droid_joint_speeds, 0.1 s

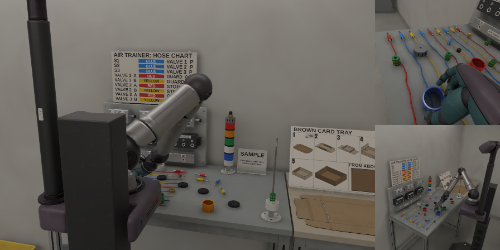R joints 39 59 40 120 61 12 -109, 409 136 37, -29 32 -90, 75 67 0, 39, tips 15 9 124, 15 82 125, 7 44 74, -10 40 66, -22 39 60. Torso joints 762. Base. Camera -793 -395 641, 95 21 -24, 22 -98 1

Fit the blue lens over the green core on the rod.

[0.02, 0.06, 0.02, 0.00, 0.01, -0.04, -0.06, 0.65, 0.000, 0.016, 0.000, 0.000, -0.012, 0.000, 0.000, 0.000, 0.000, 0.000, 0.000, 0.000, 0.000, 0.000, 0.000, 0.002, 0.000, 0.000, 0.00]
